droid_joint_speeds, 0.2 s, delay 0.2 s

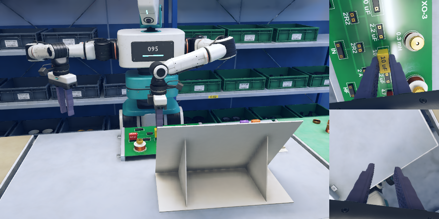R joints 80 88 -69 124 -84 99 80, 330 -390 958, 0 0 -100, -69 -73 0, 40. L joints 100 11 -105 93 -80 77 -10, 425 -5 890, 0 0 -100, 100 0 0, 21. Torso joints 339. Base. Camera 1439 -119 1423, -91 12 -40, 14 99 0

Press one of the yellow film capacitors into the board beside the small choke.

[0.00, -0.01, 0.00, -0.01, 0.00, 0.00, 0.00, 0.69, -0.06, 0.00, -0.05, 0.00, -0.06, -0.06, 0.01, 1.00, -0.001, 0.000, 0.000, 0.00]
